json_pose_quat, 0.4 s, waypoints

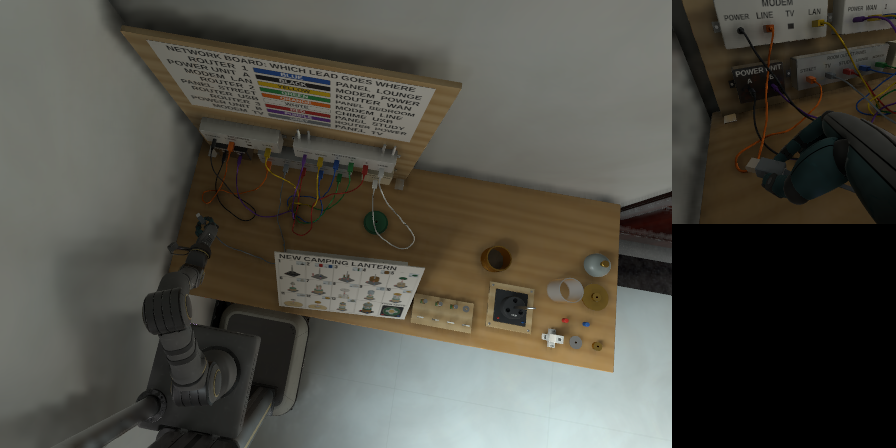R 500 165 77, 51 57 -64, 75 -66 0, 5, tips 13 26 104, 13 50 105, 6 37 54. Base. Camera 324 -296 1356, 19 2 -98, 18 -98 1
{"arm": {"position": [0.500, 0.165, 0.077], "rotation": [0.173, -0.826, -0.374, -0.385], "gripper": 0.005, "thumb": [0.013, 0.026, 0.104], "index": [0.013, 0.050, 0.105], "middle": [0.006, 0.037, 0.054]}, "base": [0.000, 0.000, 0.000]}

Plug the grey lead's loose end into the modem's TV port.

{"arm": {"position": [0.527, 0.109, 0.157], "rotation": [0.104, -0.878, -0.227, -0.409], "gripper": 0.000, "thumb": [0.015, 0.041, 0.099], "index": [0.016, 0.035, 0.099], "middle": [0.006, 0.037, 0.053]}}
